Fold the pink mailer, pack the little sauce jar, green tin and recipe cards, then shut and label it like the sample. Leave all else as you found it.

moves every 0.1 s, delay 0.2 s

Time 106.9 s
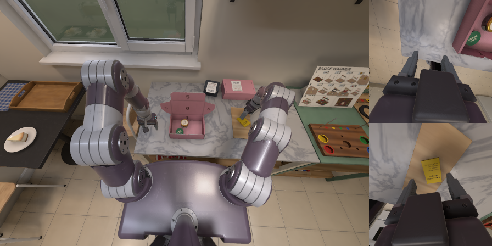C560 R606693375497600502586501552080e581594325 L445678343500600500600500497060e446558313

hold
hold
hold
R499499499
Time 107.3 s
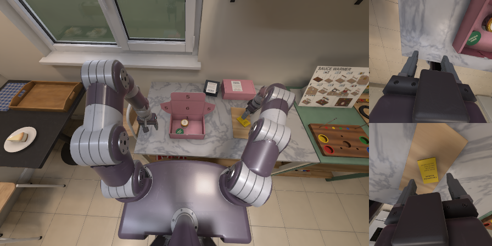C560 R608694375498600503585500552080e581595325 L445678343500600500600500497060e446558313

R498498499
hold
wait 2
R499513496
R499527493
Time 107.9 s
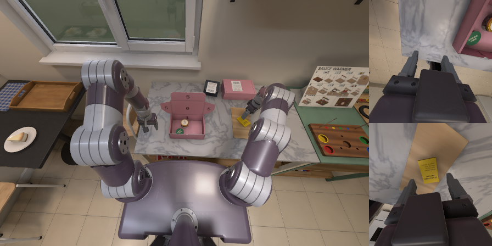C560 R607693375498600503585500552080e581595325 L445678343500600500600500497060e446558313

R499533493
R499532496
R499526497
R499516498
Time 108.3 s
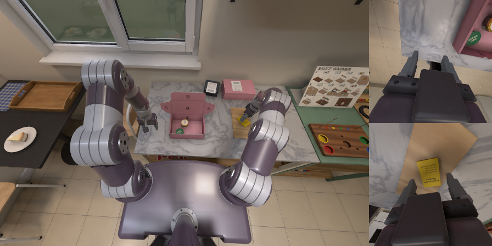C560 R607703374498600503585500553080e582601325 L445678343500600500600500497060e446558313

R499507499
hold
hold
R500499499500501500488
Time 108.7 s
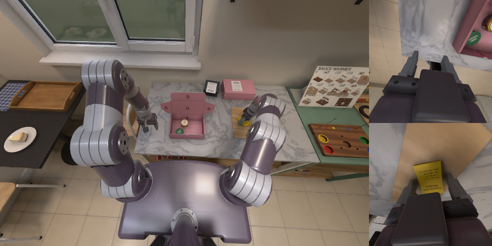C560 R607712373498600503585500552079e582609326 L445678343500600500600500497060e446558313

hold
R499499499500500500500
hold
hold
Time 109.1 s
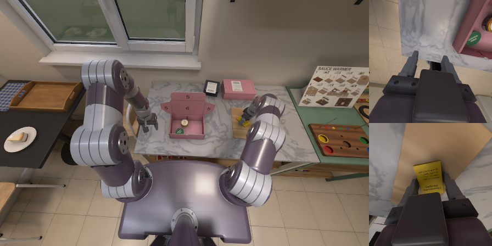C560 R607712373498600503585500552068e582609326 L445678343500600500600500497060e446558313

R499499499500500500484
hold
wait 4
R499485499
R499469499
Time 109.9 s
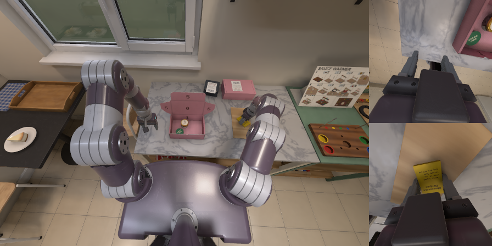C560 R607712373498600503585500552057e582609326 L445678343500600500600500497060e446558313

R495455498
R487450495500501500500
R469457488500504500500
R453468482499506500500
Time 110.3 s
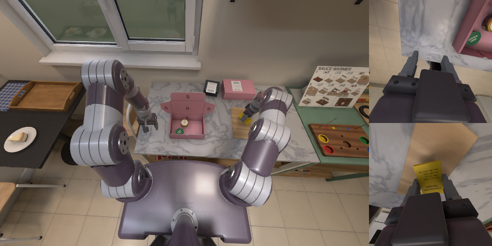C560 R606698373499600504586499552057e581598325 L445678343500600500600500497060e446558313

R445475479499507501500
R443477479499507501500
R443478479499507501500
R444478479499507501500
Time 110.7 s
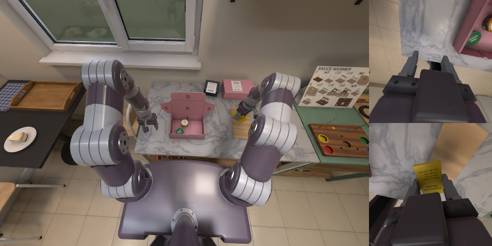C560 R586685366499600504590499544057e571577322 L445678343500600500600500497060e446558313

R443480480499507501500
R441484482500508501500
R439491486500508501500
R439498490499508501500
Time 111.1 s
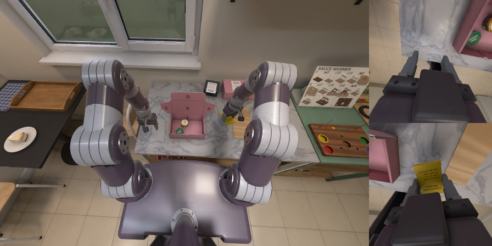C560 R561676358500600504594499534057e556563317 L445678343500600500600500497060e446558314

R439508496499507501500
R440515500500507501500
R443519503501507501500
R448519504501506501500
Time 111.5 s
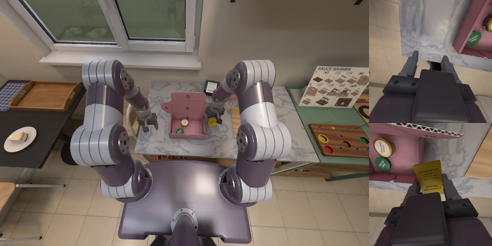C560 R535677355500600503597499523057e540560316 L445678344500600500600500497060e447558314

R459516503500505501500
R471511502500504501500
R485506501
R495501500
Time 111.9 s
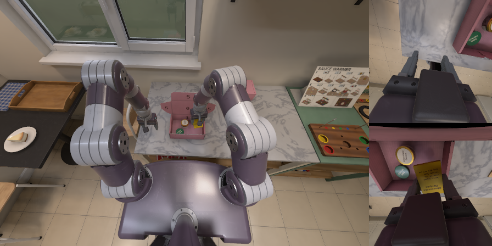C560 R515685357500600503599499514057e527568319 L446678343500600500600500497060e447558313

hold
hold
hold
hold
R501500499
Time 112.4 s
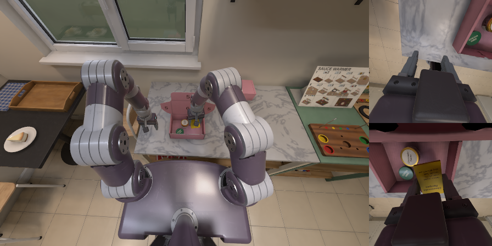C560 R512686357499600503599500513057e524570320 L445678343500600500600500497060e447558313

hold
hold
R501499499
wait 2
R502510499
R503523499
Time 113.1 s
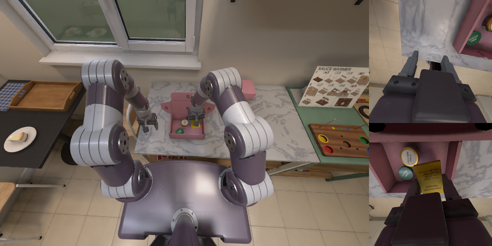C560 R513686357499600503599500513057e524570320 L445678343500600500600500497060e447558313

R503534500
R502539500
R501537499
R500532499
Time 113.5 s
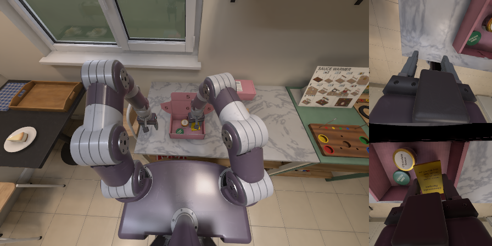C560 R514698357500600503599500513057e524577323 L445678343500600500600500497060e447558313

R500523499
R501515499
R501511499
R501509499
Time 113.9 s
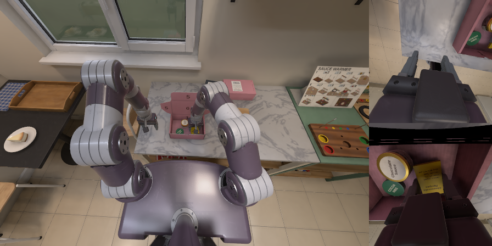C560 R513711357500600503599500513057e522589327 L445678343500600500600500497060e447558313

hold
R500501499500500500511
hold
hold
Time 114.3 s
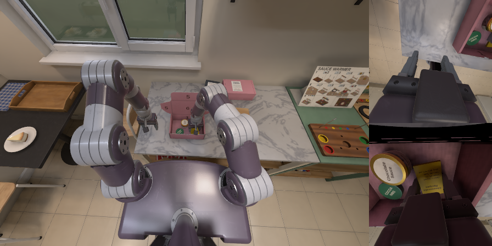C560 R514713358499600503599500514057e522592328 L445678344500600500600500497060e446558314

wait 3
R501501499
hold
hold
R501487499 L501495503502508499497
R501471499 L502490507503516498494
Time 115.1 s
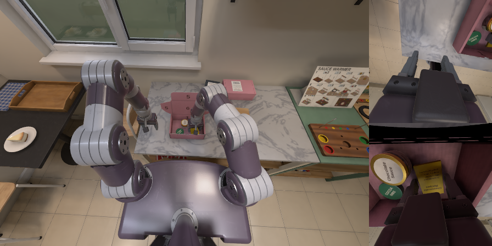C560 R514713358499600503599500513068e522593328 L445678344500600500600500497060e447558314

R500455499 L503486508504521497500
R500445499501500500493 L503485509505524496497
R500439497501496500500 L503485510506526496500
R500437495502491501478 L503485510506526496497
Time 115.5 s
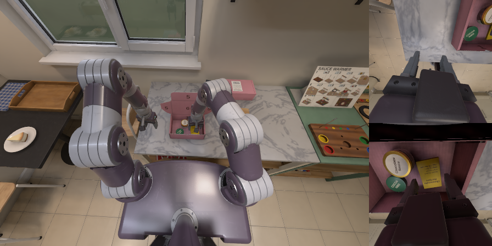C560 R514702357499600503599500514068e523582325 L446674346503600503597498476054e446556311

R500437493503485502500 L504485510506525496500
R500437491504481503481 L504485510506525496497
R500436490505479504500 L504485510506526497500
R500437490505478504485 L503484510506526497497
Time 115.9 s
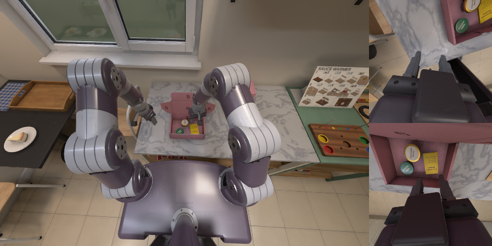C560 R513676356497600507596501526042e527561314 L447668351512599509581496441048e444553308

R499438490505477504500 L503484510505526496500
R496441494505477503494 L504485510505525496497
R488455507507474501500 L504485509506525496500
R479472521508470499500 L503485510506526496497
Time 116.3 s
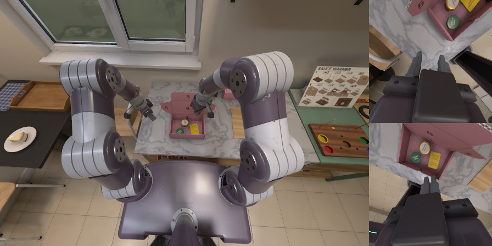C560 R513648352488598514583502556006e533543296 L449661356521597511552498414042e442552306

R472484532509469498500 L504486511506525496500
R469491537510469498500 L506488513506524494500
R469493538511469498500 L514492520507520490500
R470494538511471498500 L521496527507515486500
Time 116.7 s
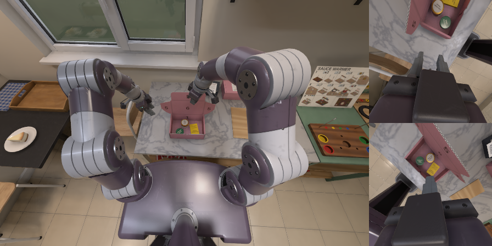C560 R505634360482597519552493585000e532541294 L450655361530595509516504401036e441553307

R477496543509477498500 L525501530506508483500
R485500545506484499500 L526505530505504482500
R493510532504492500500 L522505525504502485500
R499517516 L517503517503500489500
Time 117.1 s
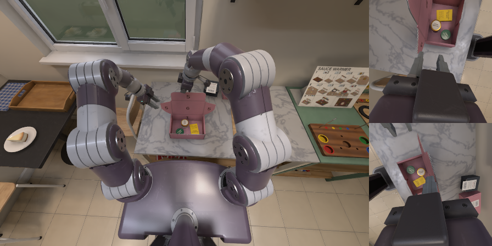C560 R493632378477595523512479597000e527549305 L459653371550586508494513401036e439560314

R502511504 L510500507
R502502499 L504499500501499498500
L501499498
hold
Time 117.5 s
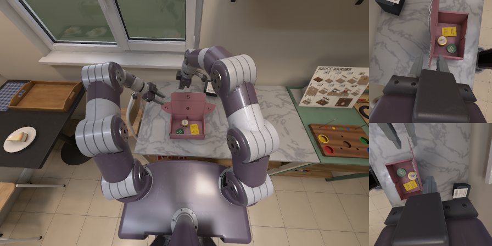C560 R491638386476594524505476597000e525556311 L466655379563577510494517402036e438566321

hold
hold
hold
L502499498
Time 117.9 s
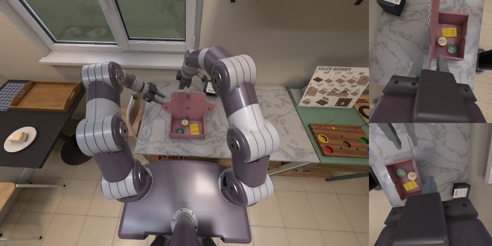C560 R491638387476594525506476597000e525556312 L466655379564576510495518402036e438566322

hold
L502498499
hold
hold
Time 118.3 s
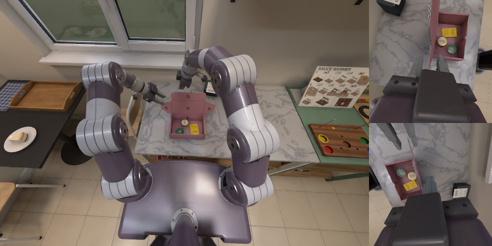C560 R491637387476594525506476597000e525556312 L466655379564576510495518402036e438566322

R501499499
R501500498 L505504498499500500496
R501501497e500502501 L514512498497499500500e506505510
R501503496500499500500e500502500 L522521497496499500490
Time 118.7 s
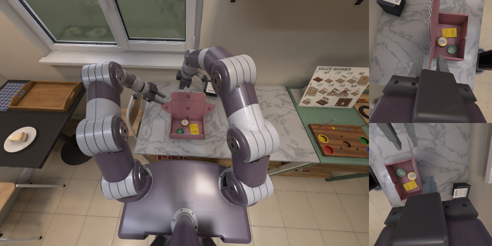C560 R491638387476594525506476597000e525556312 L466655379564576510495518402036e438566322

R501503496e500501500 L527529496496499500500
R501504495 L526529495496500500496
R501503495 L521523495
R501504495 L514516494500500500487
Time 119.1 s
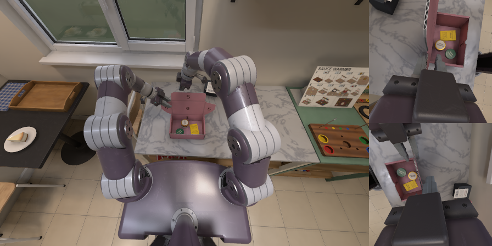C560 R491639386476594525505476597000e525556312 L476666378564577506496512401022e442571326

R501503495 L506506494502499501500
R500503496 L501501494504499500491
R500502496 L500499496504500500500
R500502488 L500499497
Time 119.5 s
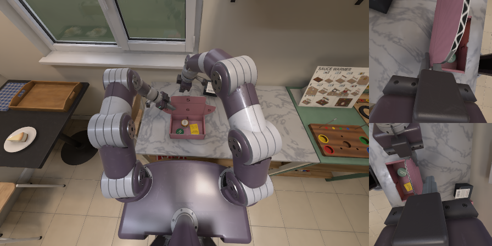C560 R491641384476594525505476597000e525556311 L481672376563577507496512401007e445575328

R500502473
R500503464
R500505467
R496508473
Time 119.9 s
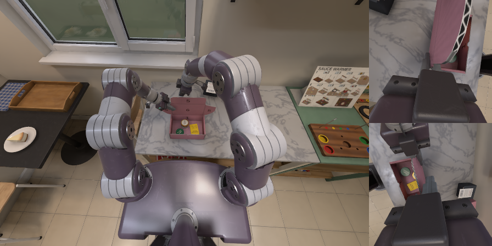C560 R491643376475594525505476597000e525553307 L481672376563577508496514401007e445574326

R490511474
R488517476
R492523479
R497528483
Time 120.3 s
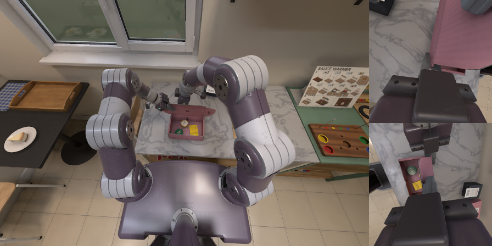C560 R488646366476594526505475597000e525549301 L480672375564576509495516401007e445574327

R499531486
R500531491
R501528497
R501524504
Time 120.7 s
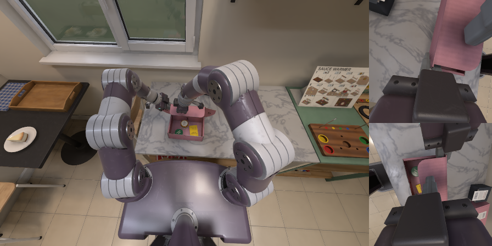C560 R487658360476594525505475597000e522553302 L480672376564576509495515401007e445574327

R502520510
R501513510
R501507504
R500499496
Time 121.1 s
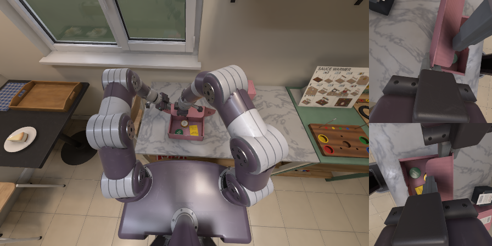C560 R487666363476594525505475597000e520559307 L480672376564577508495515401007e445574327

R500489487
R500477485 L501498500499499500510
R500469489 L500498500499499500505
R503469497 L496492501499499500500
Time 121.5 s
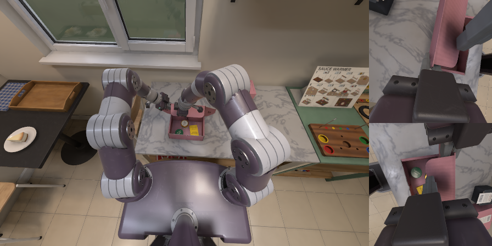C560 R487663359476594525505476597000e521558305 L480672376564577508495514401007e445574327

R508475506 L489484502498499500503
R511479515499499501500 L482475502499500500500
R512478523498499502500 L475469502502500500500
R506482529497499504500 L471475509503499505489
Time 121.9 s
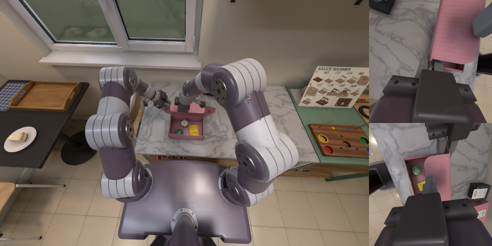C560 R489652360475594525505476597000e524550300 L477667377564577507496512401018e444573327

R496490533495499506500 L469491521502499513500
R492501529495499506500 L473511525500498515495
R495512518 L482527519499498513500
R498513507500500502500 L491532509499499509500
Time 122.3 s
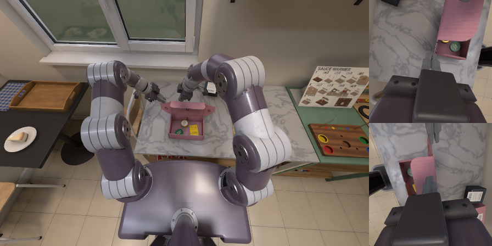C560 R490646373469593518504482598000e527553307 L464660384554583510496515401000e440567325

L498528499
L501518494
R501499498 L501507496
hold
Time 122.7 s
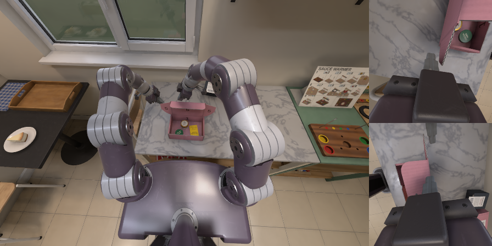C560 R489650376466593517504484599000e526558311 L461672386545589509496513401000e440575329

L501500500500500501500
hold
hold
R496507500500503500500 L501499498
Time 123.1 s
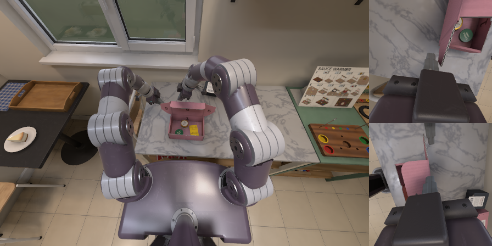C560 R489650376466593517504483599000e526558311 L461673386545589510496513401000e440576329

R493516501501505500500
R495519501
R499516500
R500513498
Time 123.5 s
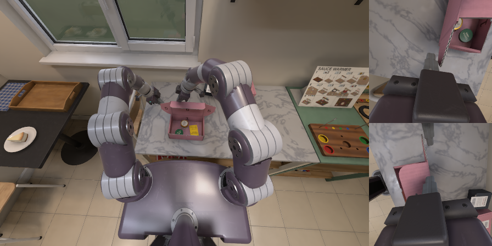C560 R487654377467592519509483598000e525560313 L461673386545589510496513401000e441576330

hold
R499512498
hold
R499512498498500500500
